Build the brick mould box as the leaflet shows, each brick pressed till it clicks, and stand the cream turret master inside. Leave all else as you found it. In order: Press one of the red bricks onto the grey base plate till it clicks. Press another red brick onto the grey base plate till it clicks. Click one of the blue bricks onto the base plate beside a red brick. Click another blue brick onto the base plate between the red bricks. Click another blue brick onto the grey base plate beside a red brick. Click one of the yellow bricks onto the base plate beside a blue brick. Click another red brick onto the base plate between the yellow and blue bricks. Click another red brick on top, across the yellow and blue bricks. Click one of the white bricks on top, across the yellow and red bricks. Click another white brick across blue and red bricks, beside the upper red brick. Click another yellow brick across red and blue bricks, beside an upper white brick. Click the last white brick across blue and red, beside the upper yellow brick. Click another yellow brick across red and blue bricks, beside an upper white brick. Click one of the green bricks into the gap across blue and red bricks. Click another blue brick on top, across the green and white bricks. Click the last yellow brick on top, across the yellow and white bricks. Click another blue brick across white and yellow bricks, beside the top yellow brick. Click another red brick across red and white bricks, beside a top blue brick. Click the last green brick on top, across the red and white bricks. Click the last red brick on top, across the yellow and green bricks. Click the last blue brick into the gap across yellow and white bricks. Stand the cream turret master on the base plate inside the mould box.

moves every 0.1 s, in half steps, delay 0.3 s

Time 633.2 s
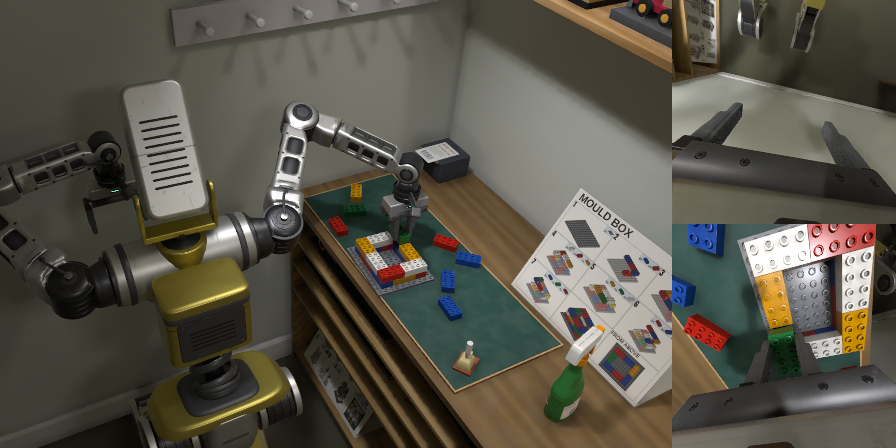C539 R551792596500600500409500459031e484716611 L377766570500600500412500453110e318722530

R500514500
R498516498498500500500
R498520498
R499528496496500501500
R499528496
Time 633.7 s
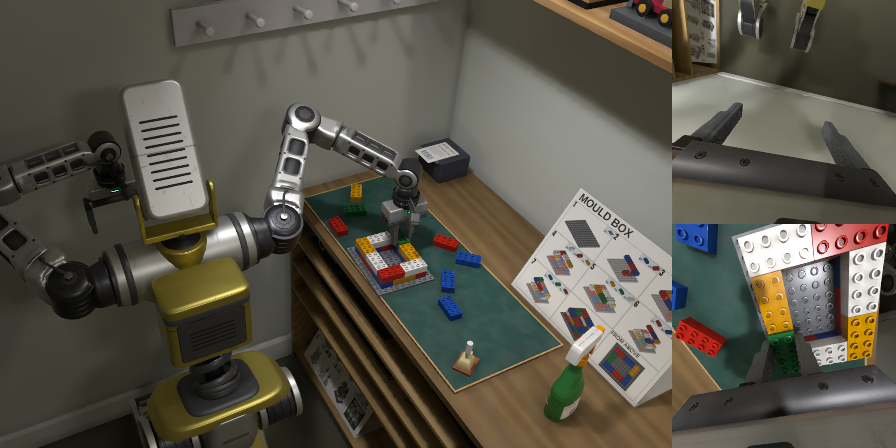C539 R551796596500600500409500459031e484717611 L377766570500600500412500453110e318722530

R498516498498500502500
R500504500500500502500
R500502500
hold
hold
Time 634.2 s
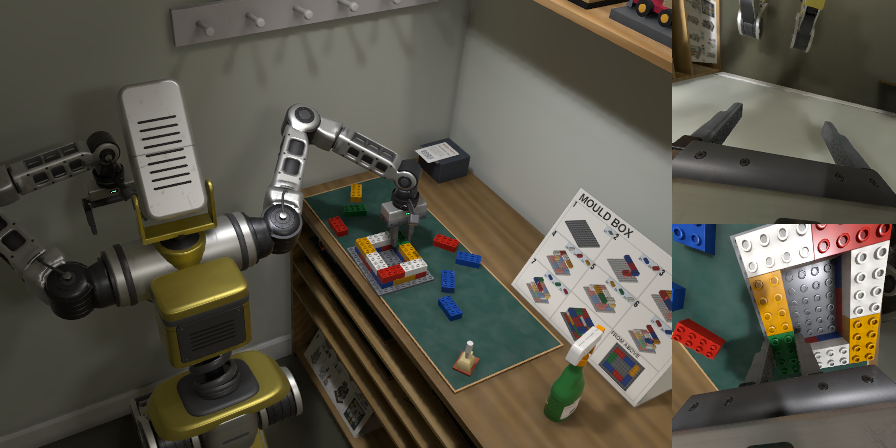C539 R551797596501600500409500459031e484718611 L377766569500600500412500453110e318722530

hold
R500502500502500500510
R500502500502500500509
hold
hold
R500496500
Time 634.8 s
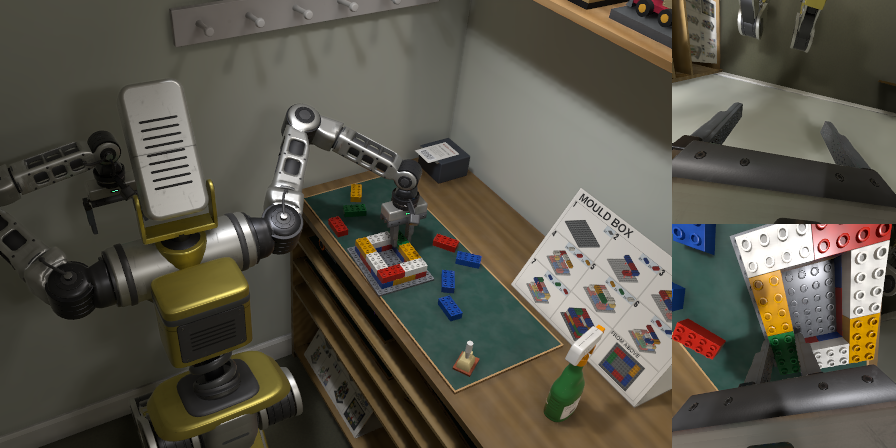C539 R551797596501600500409501459041e484718611 L377766570500600500412500453110e318722530

R500482500
R502466498
R511458488500506500500
R525460474500514500500
R549476451500526502500
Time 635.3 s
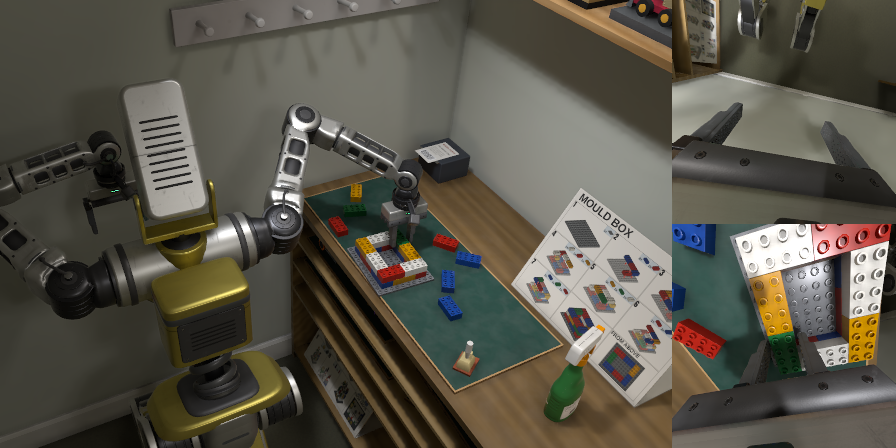C539 R551794596500600500409500459040e484716611 L378766570500600500412500453110e318722530

R569492430500536502500
R583502412500544500500
R587504409500548498500
R580514418500542500500
R562524435500534500500
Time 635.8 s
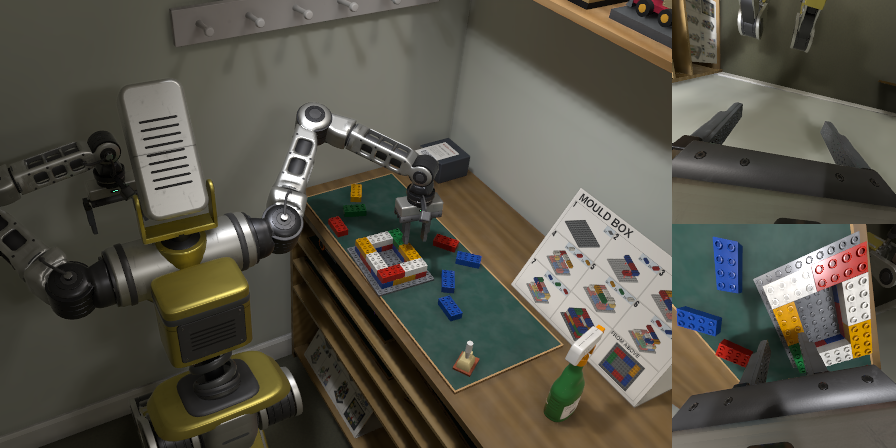C539 R563788584499600500402499480040e500717607 L377766570500600500412500453110e318722530

R539532459498522498500
R520532480498510498500
R507520493
hold
R500500500500500500500
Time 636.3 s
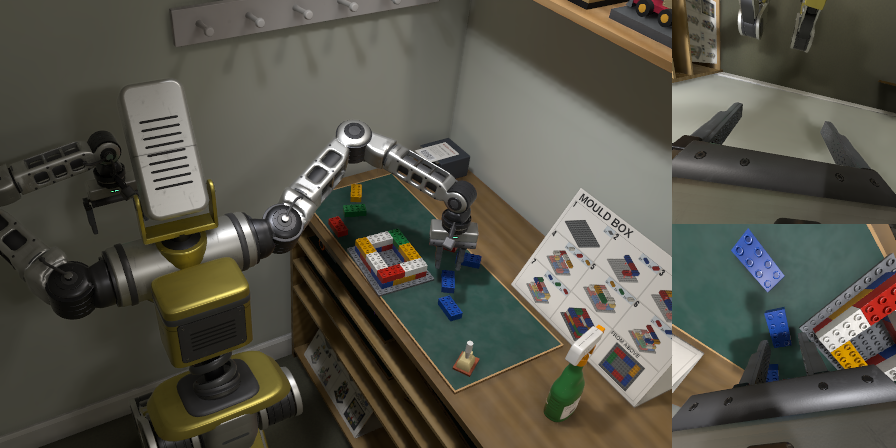C539 R579793567500600500401500511040e518723600 L377766570500600500412500453110e318722530

hold
R500502500
R500514500
R500528500500502500500
R500532500
R500530500
